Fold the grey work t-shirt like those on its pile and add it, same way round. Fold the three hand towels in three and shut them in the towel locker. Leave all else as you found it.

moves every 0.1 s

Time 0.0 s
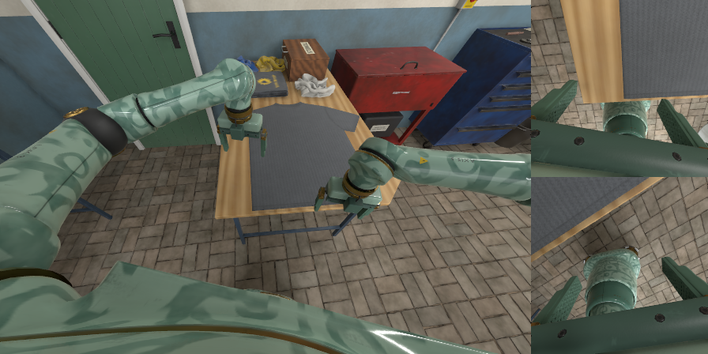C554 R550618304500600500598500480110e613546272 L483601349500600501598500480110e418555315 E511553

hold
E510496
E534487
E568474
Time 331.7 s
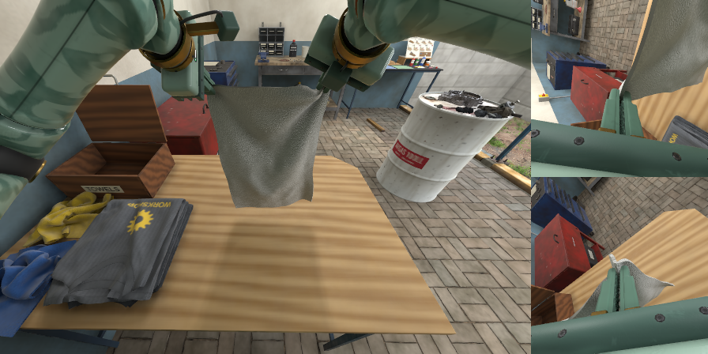C543 R531528351502562579590533472004e597512288 L470528352510561578499579438003e404535298 E500542

hold
hold
hold
hold
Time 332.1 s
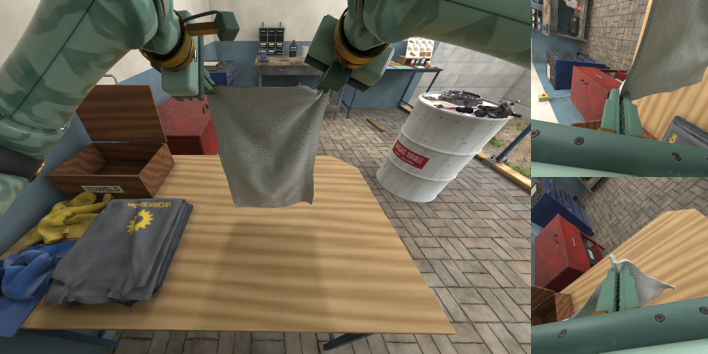C543 R531528351502562579590533472004e597512288 L470528352510561578499579438003e404535298 E500542

hold
hold
R500499512502500500500 L500499513502500500500
R500499525503500501500 L500499526503500500500
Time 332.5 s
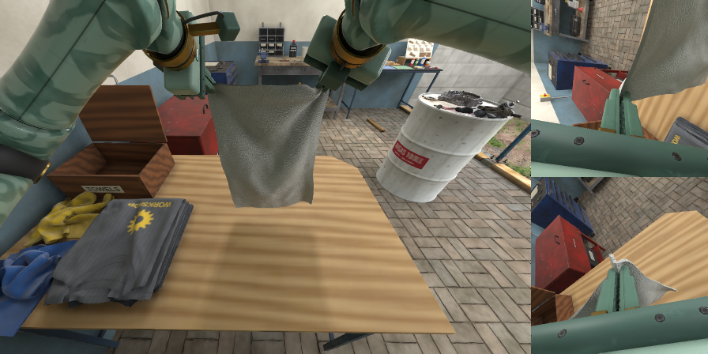C543 R531528355502561579590533472004e596512289 L470528356510560579499580439003e405536299 E500542

R500500531504500501500 L501500530503500500500
R501500529504500500500 L501501528504500500500
R501501525503500500500 L501503525
R500505523 L500506523
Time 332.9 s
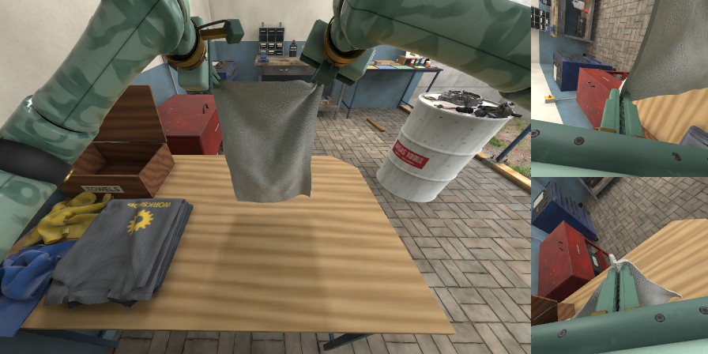C543 R531529366502558581590534474004e593517292 L470529368510558581499581442003e410540300 E500542

R500510519 L500510519
R500513514 L500513514
R500517503 L500517503
R500520493500500501500 L500520493500500500500
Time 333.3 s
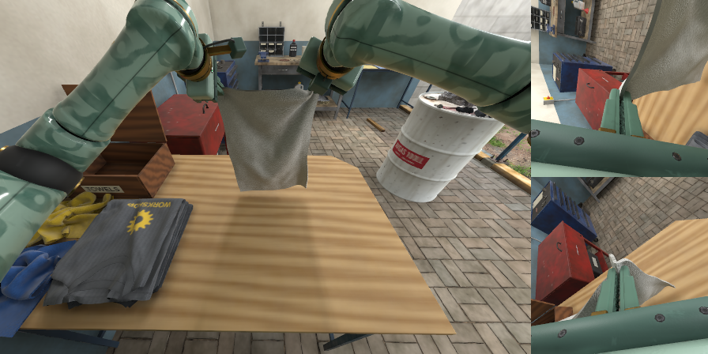C543 R531536370502558582590534474004e592521294 L470536372510557581499582442003e411544300 E500542

R500523485499500501500 L500524485499500500500
R500526481498501500500 L500526480498500500500
R500529475495501500500 L500528475496500500500
R500529470493500500500 L499528470493500500500
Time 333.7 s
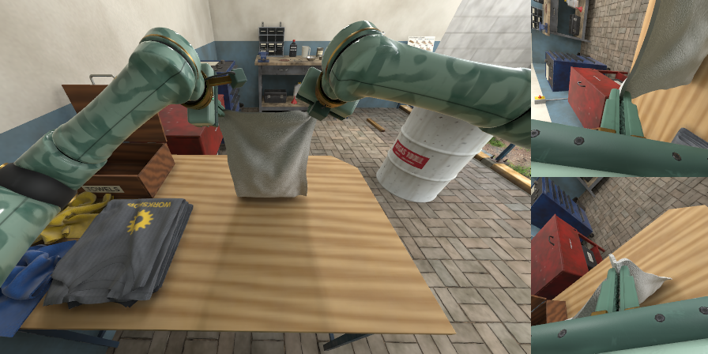C543 R531547361502561579590533472004e596525293 L470548363511561579499579439003e406551298 E500542

R500529466491500500500 L499528466491500501500
R500528465491500500500 L500527465491500501500e490507494
R500527467490500500500 L500527467490500501500
R500526469489501500500 L500526469489500500500
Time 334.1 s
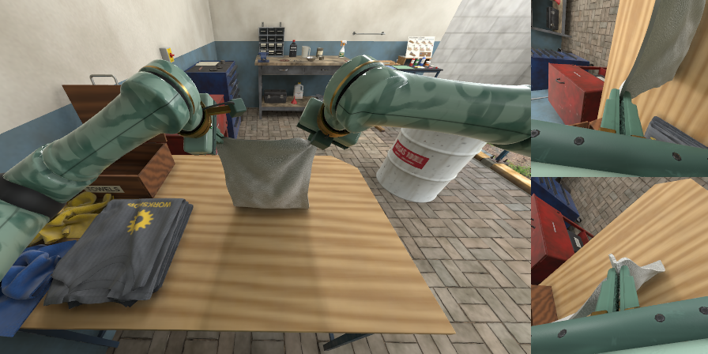C543 R530559348501571571590530469004e599527291 L470559349510570571499571430003e401554295 E500542

R500524471489501500500 L499524471489500500500
R500524472489500500500 L499524472489500500500
R500523473489500500500 L500523473489500501500
R500523474489501500500 L500522473489500501500
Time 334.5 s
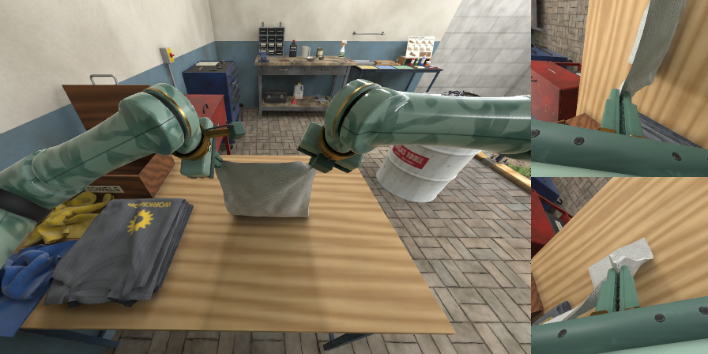C543 R530569336501581559590525464004e601527291 L470570337510580559498560420003e398554293 E500542

R500523473488501500500 L500523473488500500500
R500524472487500500500 L500523473486500500500
R500525472486500500500 L500524472485500500500e497504498
R500524473486500500500 L500524472486500500500
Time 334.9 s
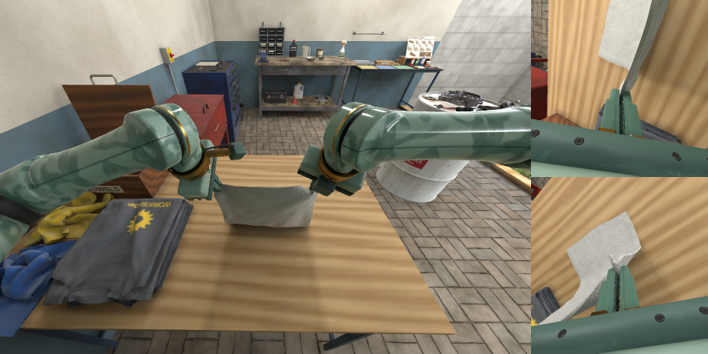C543 R530580324501590543590518460004e601528291 L469580325510590543498543410003e396554292 E500542

R500523474486500500500 L499524474487500500500
R500523474486500500500 L499523474486500500500
R500523475486500500500e499513502 L500523475486500500500
R500523477486500500500 L500523476486500500500
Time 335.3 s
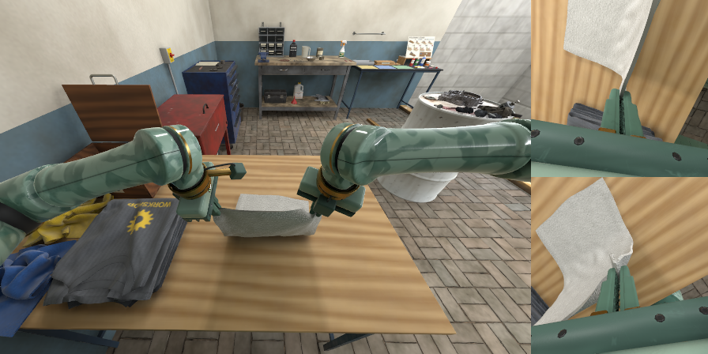C543 R530590314500597524590510457004e601532291 L469590315509597524498525403003e395556291 E500542

R500523478486500500500 L500523478486500500500
R499522479487500500500 L500522479486500500500
R500522479487500500500 L499521479487500501500
R500520481487500500500 L499520481488500500500
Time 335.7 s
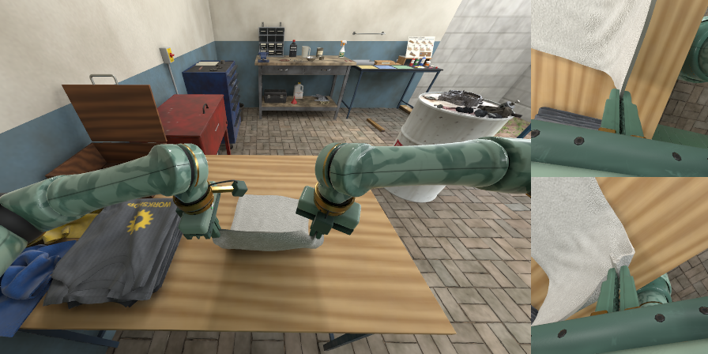C543 R530600305500600504590502456004e601538292 L469600306509599505498505400003e394560289 E500542

R500512489492501500500 L500512488492500500500
hold
L500500499
hold
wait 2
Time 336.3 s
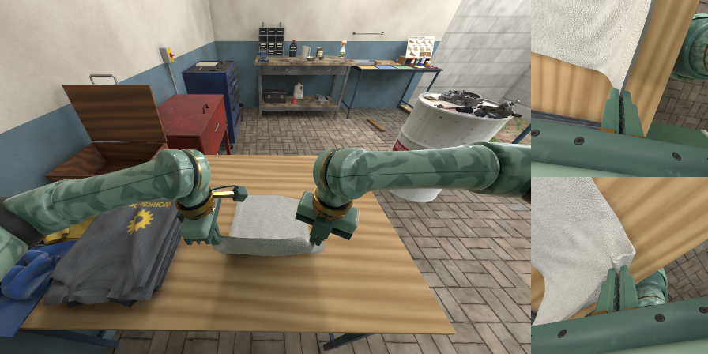C543 R530602303500600500590500456004e601540292 L469602304509600500498500400003e394562289 E500542

L500499500
R500500500 L500499501e501504499
hold
hold
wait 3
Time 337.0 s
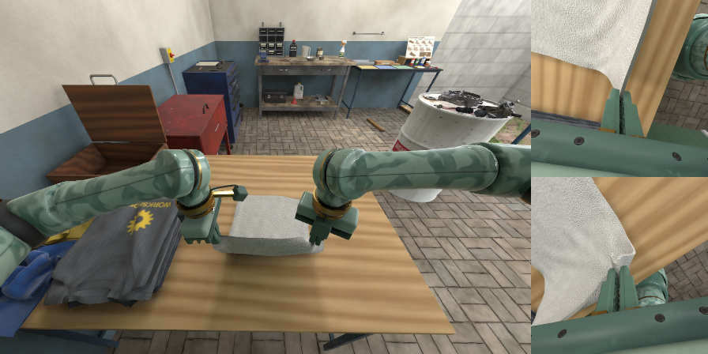C543 R529602303500600500590500456004e601540292 L469602304509600500498500400003e394563289 E500542

R501511500497500499500 L500510500496500501500
R501522501494500500500 L501520502494500502500
R501527502493500500500 L502525505493500502500
R501526504493500500500 L502525508493501502500
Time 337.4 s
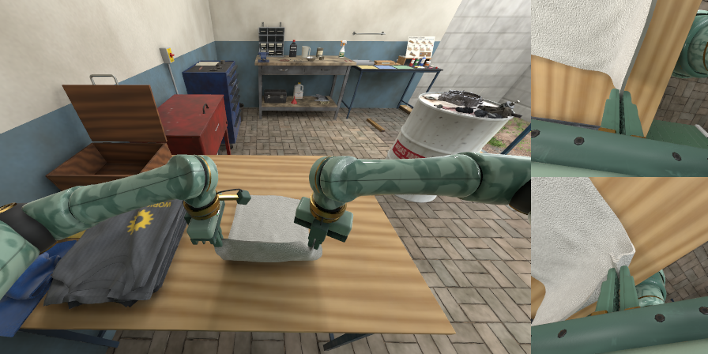C543 R530610303500600493590497456004e600545292 L469609306506600493498493400003e397567289 E500542

R501525509493500500500 L501525512493500501500
R502525514493500500500 L501525517493500500500
R502526518494500500500e492521501 L502525522493500500500
R501525521494500500500 L502526525494500500500
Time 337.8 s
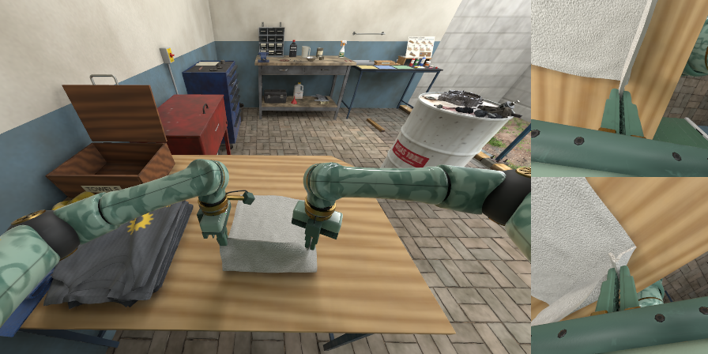C543 R531621309500598482590492457004e597553293 L470621313505598482498482402003e403572289 E500542

R502525523494500500500 L502526526495500500500
R502525523495500500500 L502525526495500500500
R502524522495500500500 L502524525495500500500
R502522521495500500500 L502522524495500500500e527511505
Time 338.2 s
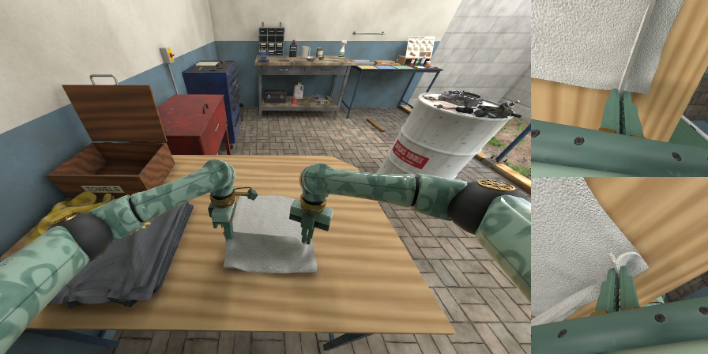C543 R532632318500596473590488458004e590561295 L471632324505596473498473404003e413577292 E500542

R501521520496500500500 L502521522496500500500
R501519519497500500500 L502519520497500500500
R501516517498500500500 L501516519498499500500
R501513515498500500500 L501513516498500500500
